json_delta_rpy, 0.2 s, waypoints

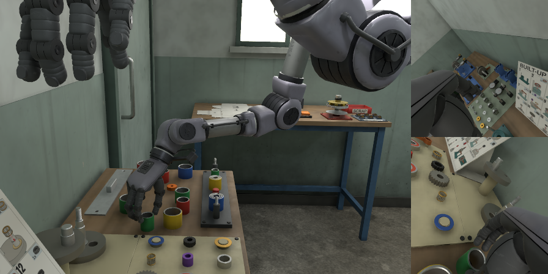R 478 -293 44, 3 1 -100, 93 37 3, 38, tips 16 22 124, 23 75 125, 5 75 125, -11 40 65, -27 38 59. L 679 185 465, 0 1 -100, -65 -76 0, 96, tips 15 12 123, 26 -105 124, 5 -106 125, -16 -106 122, -40 -102 103. Base. Camera 731 492 484, -45 -85 -27, -88 47 2

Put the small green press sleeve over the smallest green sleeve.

{"right": {"position": {"x": 0.1, "y": -0.2, "z": -7.6}, "grip": 0.35, "thumb": {"thumb_x": -0.6, "thumb_y": 1.6, "thumb_z": 0.6}, "index": {"index_x": 0.0, "index_y": -4.7, "index_z": 0.0}, "middle": {"middle_x": 0.0, "middle_y": -3.6, "middle_z": 0.6}, "ring": {"ring_x": 0.0, "ring_y": -1.0, "ring_z": 0.9}, "little": {"little_x": 0.0, "little_y": -0.5, "little_z": 1.2}}, "left": {"position": {"x": 0.2, "y": -0.4, "z": -0.1}, "rotation": {"roll": -0.1, "pitch": -0.1, "yaw": -0.1}}}
